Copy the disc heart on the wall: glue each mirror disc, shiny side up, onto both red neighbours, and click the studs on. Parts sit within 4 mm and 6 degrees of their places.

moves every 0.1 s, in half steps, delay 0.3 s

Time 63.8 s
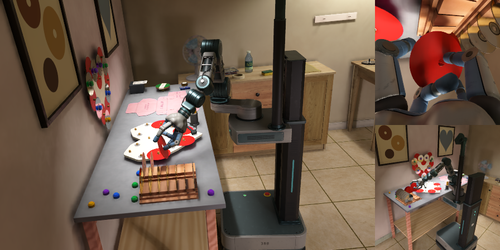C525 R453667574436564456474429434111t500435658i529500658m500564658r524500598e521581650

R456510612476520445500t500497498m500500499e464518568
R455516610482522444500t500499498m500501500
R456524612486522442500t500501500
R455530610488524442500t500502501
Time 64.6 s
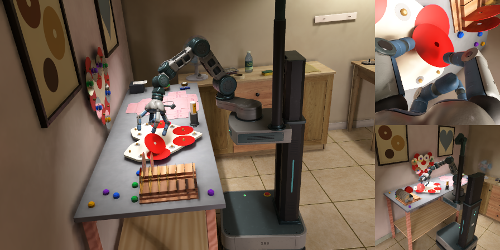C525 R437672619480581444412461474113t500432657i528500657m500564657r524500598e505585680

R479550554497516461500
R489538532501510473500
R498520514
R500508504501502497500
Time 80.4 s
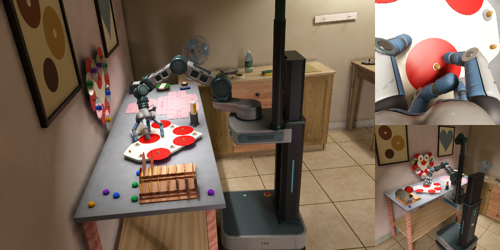C525 R428693644512583446401512497130t500425657i529500657m500574657r524500598e478607689

R494440418502480541500
R503452399503476552500
R511460393504474556500
R516462393505474557500
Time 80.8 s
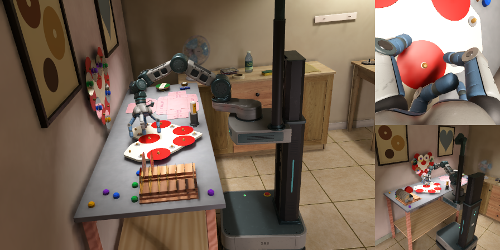C525 R424683638506585447400502492130t500425657i529500657m500574657r524500598e480603685

R522468392505474557500
R530476395507474556500
R539486395515476555500
R546492396523480553500
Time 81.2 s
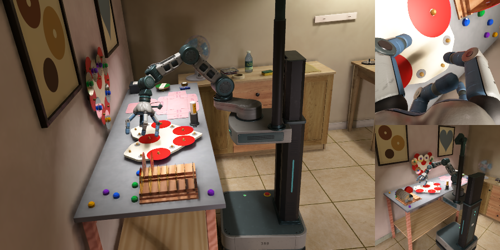C525 R425674619486584448408470476130t500425657i529500657m500574657r524500598e495590675

R557500396528480553500e556488436
R565506398528480553500e548498428
R568510401528482553500e543508418
R565514400528482555500e540516401
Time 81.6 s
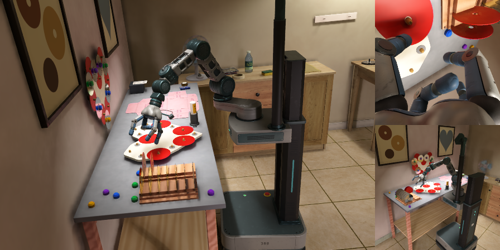C525 R432670594460577451436438454130t500425657i529500657m500574657r524500598e508584664

R554524404528482555500e532530385
R536534412529484552500
R508544432528488544500
R484550452524492533500
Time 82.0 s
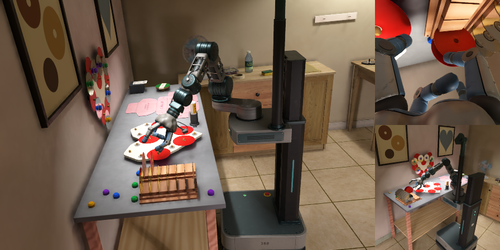C525 R445671573438566458471431434130t500425657i529500657m500574657r524500598e517585648

R473542475516496519500
R473532491507500510500
R477522498
R479518499
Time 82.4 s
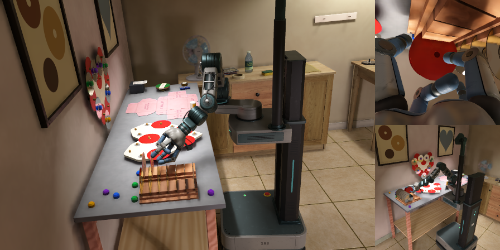C525 R447679558423552463499441419130t500425657i529500657m500574657r524500598e520595625

R485512501
hold
hold
hold
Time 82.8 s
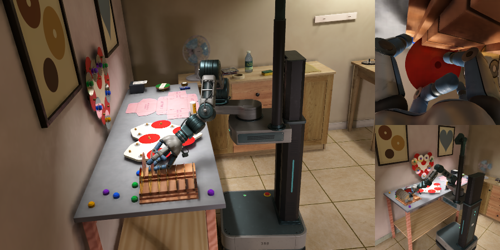C525 R442684557421550464502444417130t500425657i529500657m500574657r524500598e517601619

Rt500508500m500493501
hold
Rt500507500m500493501
Rm500495500
Rm500496500
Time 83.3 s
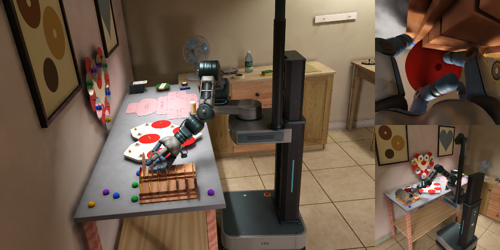C525 R441685557421550464502444417127t500427657i529500657m500573657r524500598e516601619

Rm500495500
Rt500502500m500494500
Rt500503500m500493500
Rm500493500
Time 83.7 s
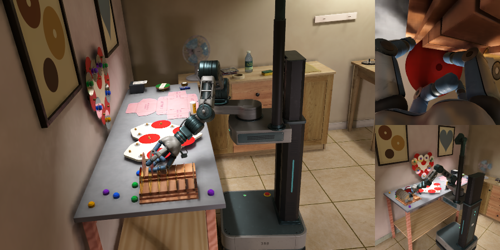C525 R441685557421550464502444417115t500433657i529500657m500567658r524500598e516601619

Rt500504500
Rm500493500
hold
R500496500
R500482500
R503464501
R506450504496500497500
R510444511492502493500
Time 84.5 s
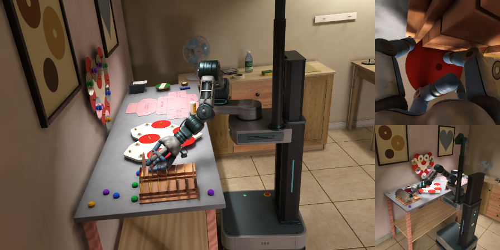C525 R441684557421550464502444417113t500434657i529500657m500565658r524500598e516601619

R518442533481510483500t500501500m500496500
R521444559472516474500i499500500m500495500
R501462586466522465500t500501501m500494500
R474482608463528460500t500502501i498500500m500493500
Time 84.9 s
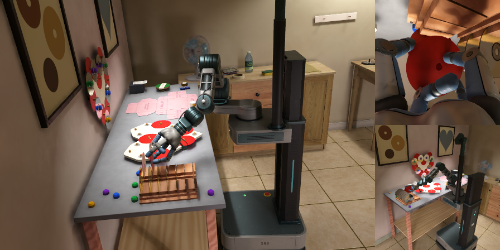C525 R443674559422551463498440420113t500434657i529500657m500565658r524500598e518595625

R457494618462530458500t500504501
R454498622462528458500t500505500m500493500
R454500622463528460500
R454502622463528460500
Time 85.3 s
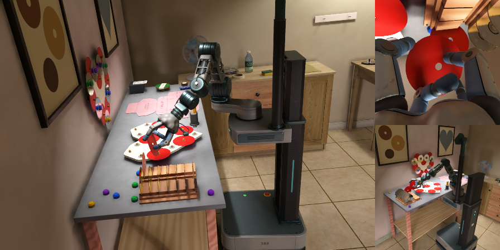C525 R442667578430561462469426440113t500432658i528500658m500564658r524500598e519585645

R452504623462528458500
R452508623462530458500
R454512622469532457500
R453514620473534457500
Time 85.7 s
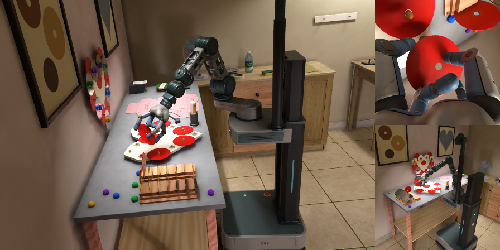C525 R432668603441569458437428471112t500433658i528500658m500564658r524500598e517581666

R453516620477536456500e462524556
R453522620477538456500
R455524619478538458500
R453526615478538458500
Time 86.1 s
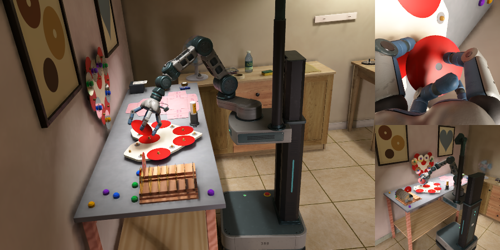C525 R423670629453576455414449504112t500433658i528500658m500564658r524500598e511582680

R453526615479536457500
R455530615479536457500
R460540603481536460500
R469548583485534463500
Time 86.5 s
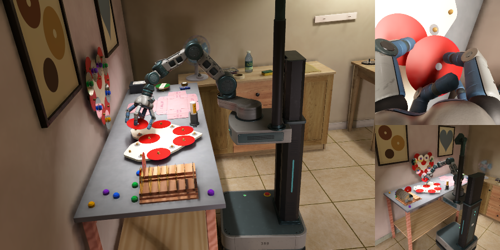C525 R414675654465582454408482536112t500433658i528500658m500564658r524500598e500590691

R480544556490524474500
R489534532494516483500
R495518513498508492500
R497506504
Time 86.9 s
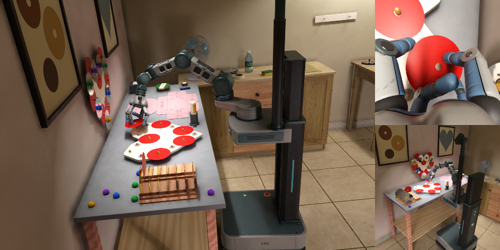C525 R407684674478584450419513558112t500433658i528500658m500564658r524500598e485604702

hold
hold
hold
R500512500499500498500
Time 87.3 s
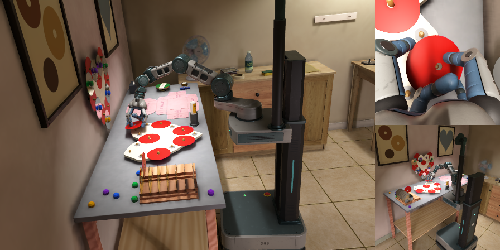C525 R406688676480584450423518561112t500433658i528500658m500564658r524500598e481610704

R499522503500500496500
R499524503500500496500
R500518500
R499516498
R500514500
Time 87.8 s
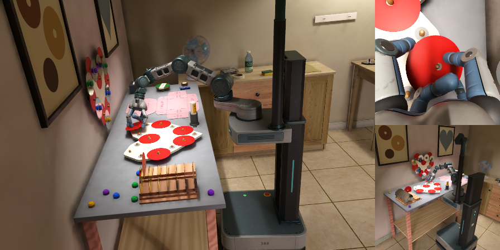C525 R406690677481584450423519561112t500433658i528500658m500564658r524500598e480611704

R500510500
hold
Rt500501500i501500500m500497500
Rt500502500m500496500
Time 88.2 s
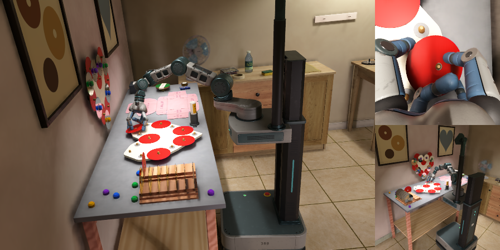C525 R405693677482585450424520561112t500433658i528500658m500564658r524500598e479613704

Rt500494500m500506500
Rt500492499i500500499m500507499
Rt500491499m500507499
Rt500495500m500506499
Rt500500501i500500501m500503500
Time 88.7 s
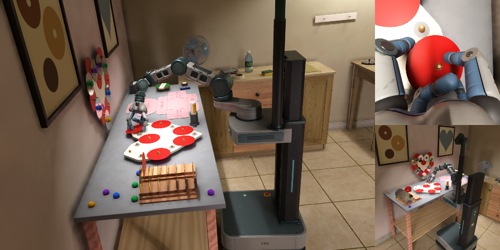C525 R406694677482585450423520561115t500431658i529500658m500565658r524500598e479613704

hold
Rt500502500
Rm500501501
hold
Rm500501500
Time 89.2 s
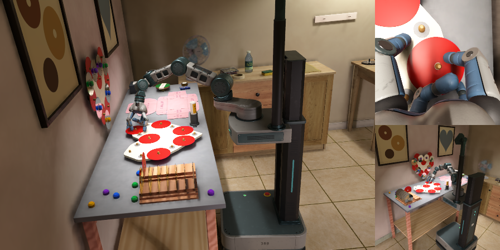C525 R406694677482585450424520561129t500425658i529500658m500573657r524500598e479613704

Rm500501500
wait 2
R494480505
R489458505
R493436490503494507500
R501424464505486515500e525452482
R519424429510476526500e553424468
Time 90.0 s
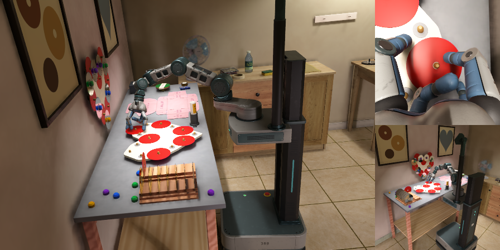C525 R405691678482585450424520561130t500425657i529500658m500574658r524500598e479614704

R538438402515468535500
R550446390517464541500
R551448389517466541500
R549448388516466539500
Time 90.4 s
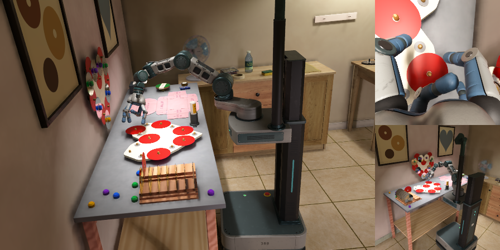C525 R406677667476584452414505552130t500425657i529500658m500575658r524500598e484604700

R550450386516464539500
R549456384516464539500
R549462384517466541500
R550468381521466539500
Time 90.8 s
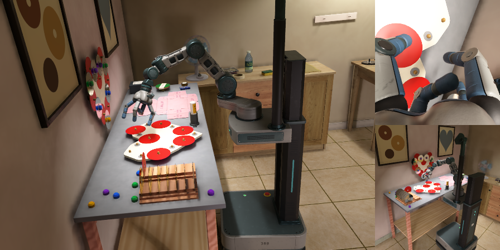C525 R415667646464581454408476530131t500425657i529500658m500575658r524500598e502588689

R551474378524468537500
R550482377527470538500
R551486378530472539500
R551492378531472538500
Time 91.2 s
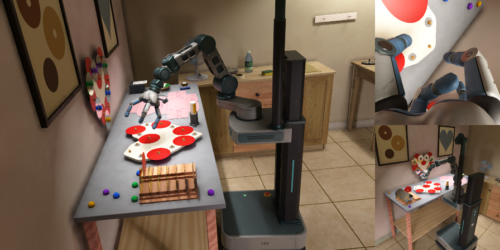C525 R425658621453575454415448501131t500425657i529500658m500575658r524500598e515580680

R552498376531472536500e507510430
R550502377529474537500
R547506380530474539500
R534526389534472539500
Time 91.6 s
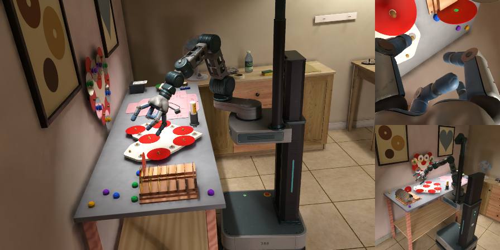C525 R437655592441569458439428467131t500425657i529500658m500575658r524500598e520578668

R515552402537472540500
R488580428537476540500
R468598451536480538500
R462596472532484531500
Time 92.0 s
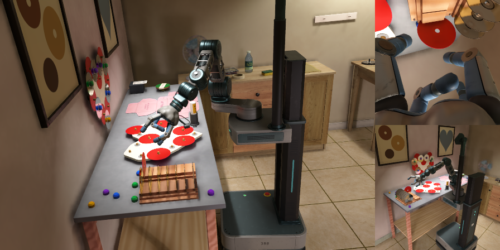C525 R445658567431561460470426439131t500425657i529500658m500575658r524500598e521582649

R464578484525488524500
R470554492513492514500
R472536498
R472524502500500500500
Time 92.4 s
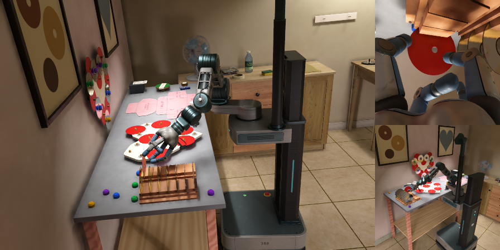C525 R439677557423552464498441420131t500425657i529500658m500575658r524500598e516594626

R477518502
R486512502
R495504503500500500500
R499500503
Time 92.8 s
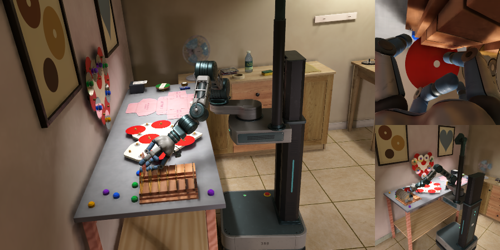C525 R434684556421550464502444417131t500425657i529500658m500575658r524500598e512601620

hold
Rt500508500m500493501
hold
Rt500507500m500493501
Rm500496500
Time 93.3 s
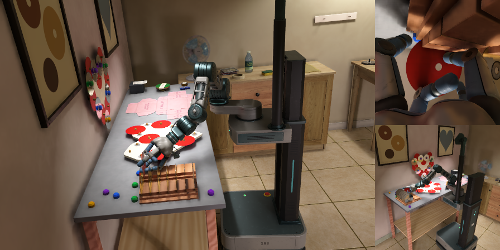C525 R432685557421550464502444417131t500425657i529500658m500575658r524500598e511602620

Rm500497500
Rm500497500
Rt500502500m500496500
hold
Rt500503500m500495500
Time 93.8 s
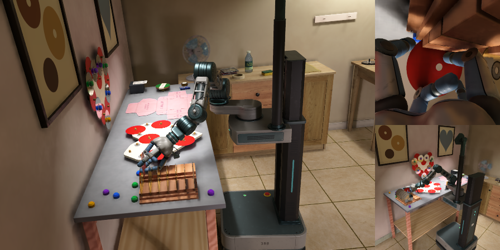C525 R432685557421550464502444417115t500433657i529500658m500567658r524500598e511602620

Rm500495500
Rt500504500m500494500
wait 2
R500482500
R502464499
R504450503496502497500
R506448508491504491500
R512448521481508478500t500500501m500497499
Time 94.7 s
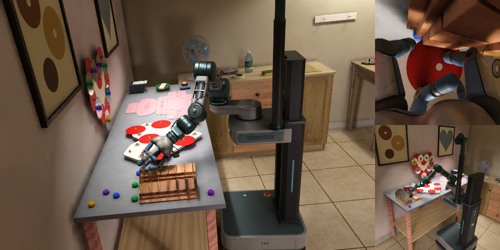C525 R432682557421550464502444417113t500434657i529500658m500566658r524500598e511602620

R516450534468512466500i499500499
R508460545464518457500m500495500
R491474551465520455500m500493500
R473486555467522454500t500503499
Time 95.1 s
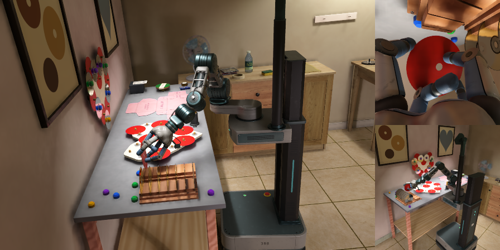C525 R434672559425554462492436424114t500433658i529500658m500566658r524500598e513594628

R462494560467522454500m500493500
R457498563467524454500
R457504563469524453500
R458508560471524454500
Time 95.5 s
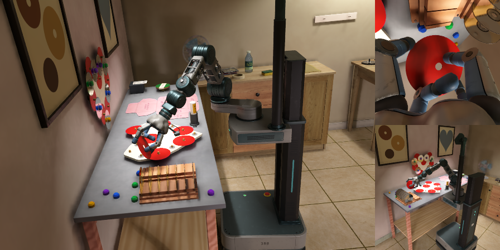C525 R432667570438566457459427446113t500432657i528500657m500564657r524500598e511587644

R458514560473526453500
R459520559479528450500
R459524557483528450500
R460528555483530450500
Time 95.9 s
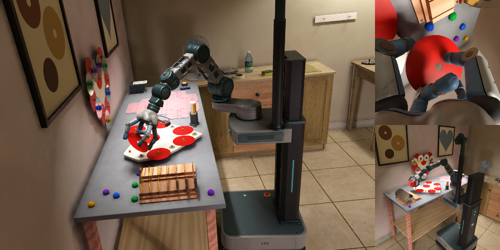C525 R425668581452573452432434468113t500432657i528500657m500564658r524500598e504587655

R461530554483530450500e437544526
R464534555483530450500e433552527
R464538555486530451500
R467542547488530452500
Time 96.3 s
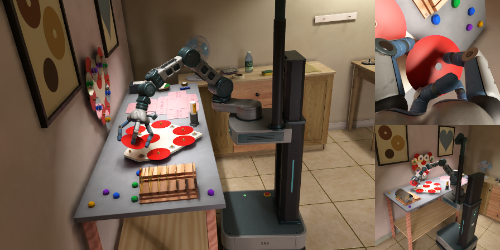C525 R416674595472581449406466497113t500432657i528500657m500564658r524500598e493592660

R472544540491530453500
R481540531495524462500
R488530521498518472500
R495516509
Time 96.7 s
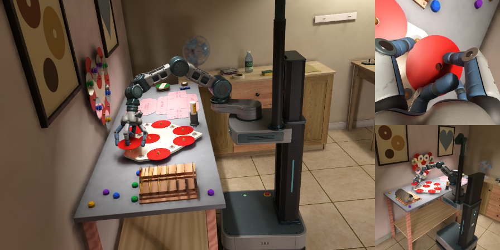C525 R410681605487583446402497518113t500432657i528500657m500564658r524500598e478604665

hold
R501500502500500500500
hold
hold
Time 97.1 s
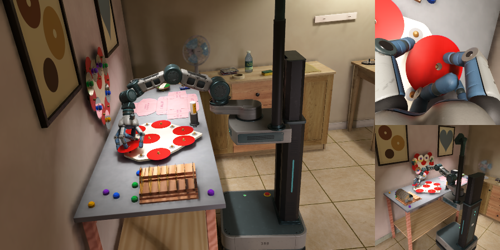C525 R407688609498584445407518531113t500432657i528500657m500564658r524500598e470614665

R500512500501500497500
R498522501503500496500
R498524501
R500520500
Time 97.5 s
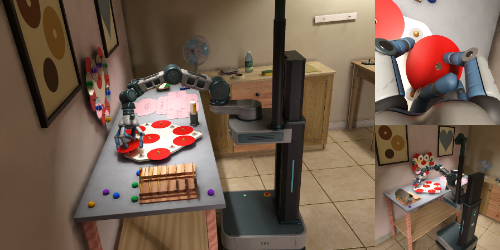C525 R407688609498584445407518531113t500432657i528500657m500564658r524500598e469614665

R500516500500500500500
R497514499
R499510498
hold
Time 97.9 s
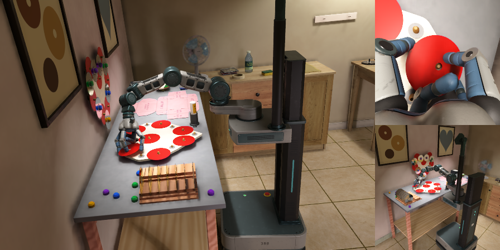C525 R407692610499584446407519532113t500432657i528500657m500564658r524500598e468617665

Rt500502501i500500501m500497500
Rt500503501i500500501m500496500
Rt500494500m500506500
Rt500490499m500507499
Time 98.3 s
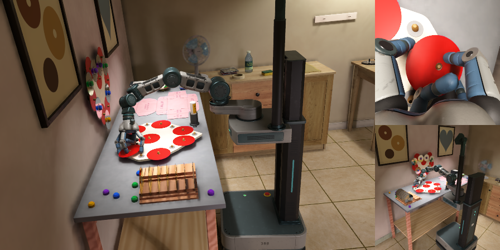C525 R407694610499584446407519531113t500432657i528500657m500564658r524500598e468618664

Rt500488498m500507499
Rt500494499m500506500
Rt500501500m500503500
Rt500504501
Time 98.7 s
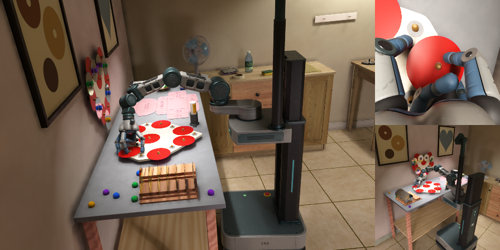C525 R407694610499584446407519531125t500425657i528500658m500569657r524500598e468618664

Rm500502500
Rt500502501
hold
hold
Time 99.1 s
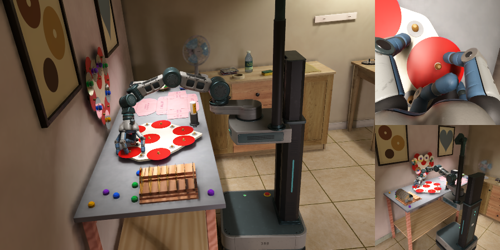C525 R407694610499584446407519531130t500424657i528500658m500573657r524500598e468618664

hold
R492480502
R484460503
R481454502
R487462502e477550480
R495480503e485548483
